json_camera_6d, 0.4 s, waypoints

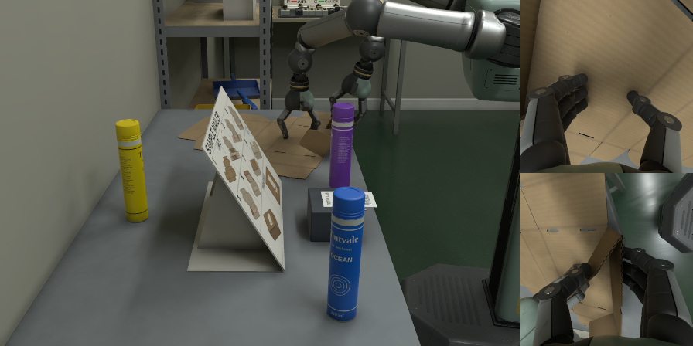R 269 -178 1782, -28 83 49, 89 41 -18, 41, tips 0 -33 145, 23 26 147, 0 26 147, -23 27 147. L 123 -124 1774, 1 91 41, -100 4 -7, 59, tips 0 41 144, 23 -35 145, 0 -36 145, -23 -36 145. Base. Camera 624, -1 -91 -40
{"right": {"position": [0.269, -0.178, 1.782], "rotation": [0.351, -0.384, 0.854, 0.893, 0.412, -0.181], "gripper": 0.041, "thumb": [0.000, -0.033, 0.145], "index": [0.023, 0.026, 0.147], "middle": [0.000, 0.026, 0.147], "ring": [-0.023, 0.027, 0.147]}, "left": {"position": [0.123, -0.124, 1.774], "rotation": [0.084, 0.405, -0.910, -0.996, 0.045, -0.072], "gripper": 0.059, "thumb": [0.000, 0.041, 0.144], "index": [0.023, -0.035, 0.145], "middle": [0.000, -0.036, 0.145], "ring": [-0.023, -0.036, 0.145]}, "base": [0.000, 0.000, 0.000]}

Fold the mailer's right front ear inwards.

{"right": {"position": [0.272, -0.175, 1.781], "rotation": [0.351, -0.384, 0.854, 0.894, 0.410, -0.183], "gripper": 0.019, "thumb": [0.000, -0.014, 0.139], "index": [0.023, 0.015, 0.144], "middle": [0.000, 0.016, 0.144], "ring": [-0.023, 0.016, 0.144]}, "left": {"position": [0.127, -0.106, 1.782], "rotation": [0.084, 0.403, -0.911, -0.996, 0.061, -0.065], "gripper": 0.060, "thumb": [0.000, 0.040, 0.145], "index": [0.023, -0.036, 0.146], "middle": [0.000, -0.038, 0.146], "ring": [-0.023, -0.038, 0.146]}, "base": [0.000, 0.000, -0.001]}
